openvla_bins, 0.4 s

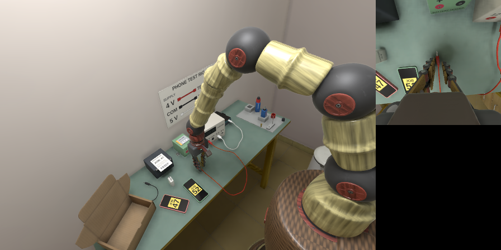R 67 214 1007, 12 75 65, 79 -47 39, 20. Base. Camera 844, -14 -77 -63

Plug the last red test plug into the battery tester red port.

130 136 134 126 121 122 39 128 128 128
